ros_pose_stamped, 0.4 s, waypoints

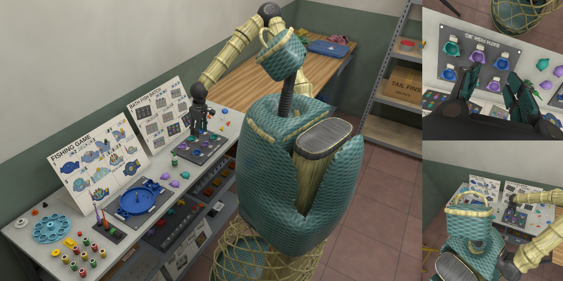R 516 13 152, 0 0 -100, -25 97 0, 56. Camera -512 903 1137, 57 -55 -61, -67 -74 3
pose: {position: {x: 0.5156, y: 0.0130, z: 0.1517}, orientation: {x: 0.127, y: -0.992, z: -0.001, w: 0.000}}
gripper: {position: 0.0560}

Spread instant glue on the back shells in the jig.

pose: {position: {x: 0.5154, y: 0.0651, z: 0.1413}, orientation: {x: 0.127, y: -0.992, z: -0.001, w: 0.002}}
